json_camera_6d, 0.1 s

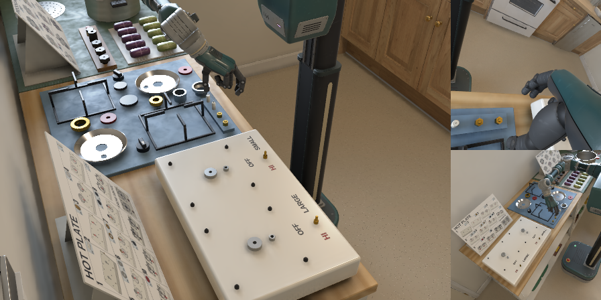R -8 -173 1375, 2 76 65, 99 6 -11, 71, tips 15 3 124, 24 87 126, 6 91 125, -10 40 66, -21 39 60. Base. Camera 1767, -2 -76 -65
{"arm": {"position": [-0.008, -0.173, 1.375], "rotation": [0.118, -0.651, 0.750, 0.993, 0.059, -0.105], "gripper": 0.071, "thumb": [0.015, 0.003, 0.124], "index": [0.024, 0.087, 0.126], "middle": [0.006, 0.091, 0.125], "ring": [-0.010, 0.040, 0.066], "little": [-0.021, 0.039, 0.060]}, "base": [0.000, 0.000, 0.000]}

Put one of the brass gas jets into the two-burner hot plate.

{"arm": {"position": [-0.008, -0.165, 1.382], "rotation": [0.118, -0.651, 0.750, 0.993, 0.060, -0.105], "gripper": 0.049, "thumb": [0.015, 0.017, 0.124], "index": [0.024, 0.075, 0.126], "middle": [0.006, 0.079, 0.125], "ring": [-0.010, 0.039, 0.067], "little": [-0.021, 0.039, 0.060]}, "base": [0.000, 0.000, 0.000]}
